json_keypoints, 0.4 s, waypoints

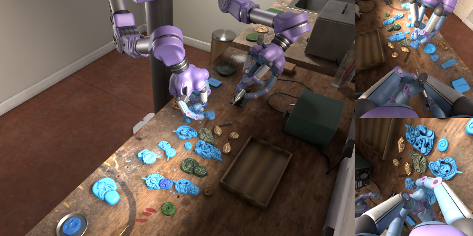R 746 -235 64, 29 34 -89, -93 -11 -34, 0, tips 0 37 115, 23 -2 180, -3 23 180, 20 0 137. L 760 -82 104, 2 -74 -67, -69 -50 53, 0, tips 0 -37 115, -20 0 136, 0 -30 179, -30 0 179. Camera 1265 -659 660, -62 38 -69, 52 85 0
{"right": {"points": [711.3, -276.3, 171.8, 755.0, -233.8, 67.9, 736.3, -236.1, 61.0], "thumb": [0.0, 37.0, 114.9], "index": [23.0, -2.0, 179.7], "middle": [-3.3, 22.9, 179.6], "ring": [20.3, 0.4, 136.7]}, "left": {"points": [756.7, 7.4, 184.4, 752.6, -86.6, 109.3, 766.4, -76.6, 98.7], "thumb": [0.0, -36.6, 115.2], "index": [-20.1, -0.2, 136.4], "middle": [0.0, -29.7, 178.7], "ring": [-29.6, 0.0, 178.7]}}

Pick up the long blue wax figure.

{"right": {"points": [734.5, -247.3, 172.3, 759.6, -196.0, 66.3, 742.3, -204.0, 60.2], "thumb": [0.0, 34.0, 121.2], "index": [14.3, 3.5, 175.5], "middle": [1.8, 14.1, 176.0], "ring": [25.1, 0.3, 126.9]}, "left": {"points": [756.7, 7.7, 184.4, 752.6, -86.4, 109.3, 766.4, -76.5, 98.8], "thumb": [0.0, -34.3, 121.7], "index": [-25.0, -0.3, 126.6], "middle": [0.0, -29.3, 178.7], "ring": [-29.3, 0.0, 178.7]}}
